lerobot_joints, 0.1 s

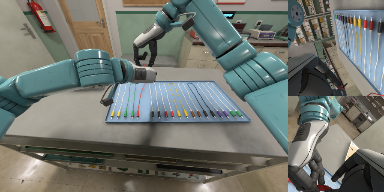R joints 106 9 -53 63 96 -94 -33, 565 -2 215, 2 0 -100, 0 100 0, 10, tips 15 28 125, 15 64 125, 6 44 74. L joints 99 31 -72 124 42 -65 -13, 550 -2 176, 86 1 -51, 0 100 0, 0, tips 16 -36 124, 16 -58 125, 7 -45 62. Torso joints 190. Base. Head 0 43. Camera 203 0 388, 73 0 -68, 0 -100 0
{"right_j1.pos": 106.5, "right_j2.pos": 9.4, "right_j3.pos": -52.8, "right_j4.pos": 63.5, "right_j5.pos": 96.0, "right_j6.pos": -93.9, "right_j7.pos": -32.8, "right_grip.pos": 11, "right_thumb_x.pos": 15.2, "right_thumb_y.pos": 28.5, "right_thumb_z.pos": 124.9, "right_index_x.pos": 15.2, "right_index_y.pos": 64.1, "right_index_z.pos": 125.5, "right_middle_x.pos": 6.3, "right_middle_y.pos": 43.6, "right_middle_z.pos": 74.4, "left_j1.pos": 98.6, "left_j2.pos": 30.6, "left_j3.pos": -71.7, "left_j4.pos": 124.4, "left_j5.pos": 41.8, "left_j6.pos": -65.0, "left_j7.pos": -12.7, "left_grip.pos": 0, "left_thumb_x.pos": 15.9, "left_thumb_y.pos": -36.4, "left_thumb_z.pos": 124.2, "left_index_x.pos": 16.2, "left_index_y.pos": -58.0, "left_index_z.pos": 125.2, "left_middle_x.pos": 6.6, "left_middle_y.pos": -45.1, "left_middle_z.pos": 62.5, "t1.pos": 190.3, "forward.pos": 0.0, "left.pos": 0.0, "turn_left.pos": 0.0, "pan.pos": 0.0, "tilt.pos": 43.0}

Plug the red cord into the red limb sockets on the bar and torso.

{"right_j1.pos": 104.2, "right_j2.pos": 10.0, "right_j3.pos": -52.8, "right_j4.pos": 64.6, "right_j5.pos": 95.8, "right_j6.pos": -93.0, "right_j7.pos": -33.6, "right_grip.pos": 11, "right_thumb_x.pos": 15.3, "right_thumb_y.pos": 28.5, "right_thumb_z.pos": 124.9, "right_index_x.pos": 15.0, "right_index_y.pos": 64.6, "right_index_z.pos": 125.6, "right_middle_x.pos": 6.3, "right_middle_y.pos": 43.5, "right_middle_z.pos": 75.0, "left_j1.pos": 98.6, "left_j2.pos": 30.6, "left_j3.pos": -71.7, "left_j4.pos": 124.4, "left_j5.pos": 41.8, "left_j6.pos": -65.0, "left_j7.pos": -12.7, "left_grip.pos": 0, "left_thumb_x.pos": 17.3, "left_thumb_y.pos": -46.6, "left_thumb_z.pos": 121.1, "left_index_x.pos": 17.7, "left_index_y.pos": -48.0, "left_index_z.pos": 121.7, "left_middle_x.pos": 6.5, "left_middle_y.pos": -45.0, "left_middle_z.pos": 62.3, "t1.pos": 190.3, "forward.pos": 0.0, "left.pos": 0.0, "turn_left.pos": 0.0, "pan.pos": 0.2, "tilt.pos": 42.9}
